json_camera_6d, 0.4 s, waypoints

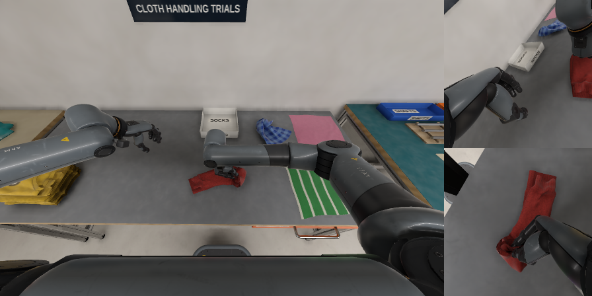R 54 124 671, 76 47 45, -64 42 64, 0, tips 15 36 124, 24 50 125, 6 50 125, -13 48 121. L -275 -15 579, 0 61 79, -45 71 -54, 36, tips 17 -21 123, 26 -73 125, 6 -73 125, -15 -73 121. Base. Head 0 52. Camera 1456, 0 -62 -79
{"right": {"position": [0.054, 0.124, 0.671], "rotation": [-0.112, 0.779, -0.618, -0.642, 0.418, 0.643], "gripper": 0.000, "thumb": [0.015, 0.036, 0.124], "index": [0.024, 0.050, 0.125], "middle": [0.006, 0.050, 0.125], "ring": [-0.013, 0.048, 0.121]}, "left": {"position": [-0.275, -0.015, 0.579], "rotation": [0.893, 0.358, -0.271, -0.449, 0.709, -0.544], "gripper": 0.036, "thumb": [0.017, -0.021, 0.123], "index": [0.026, -0.073, 0.125], "middle": [0.006, -0.073, 0.125], "ring": [-0.015, -0.073, 0.121]}, "base": [0.000, 0.000, 0.000], "head": [-0.002, 0.908]}

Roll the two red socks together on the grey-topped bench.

{"right": {"position": [0.050, 0.125, 0.674], "rotation": [-0.080, 0.782, -0.619, -0.585, 0.466, 0.664], "gripper": 0.000, "thumb": [0.023, 0.073, 0.104], "index": [0.022, 0.027, 0.113], "middle": [0.006, 0.039, 0.119], "ring": [-0.013, 0.048, 0.121]}, "left": {"position": [-0.275, -0.015, 0.579], "rotation": [0.893, 0.358, -0.271, -0.449, 0.709, -0.543], "gripper": 0.036, "thumb": [0.017, -0.021, 0.123], "index": [0.026, -0.073, 0.125], "middle": [0.006, -0.073, 0.125], "ring": [-0.015, -0.074, 0.121]}, "base": [0.000, 0.000, 0.000], "head": [0.000, 0.908]}
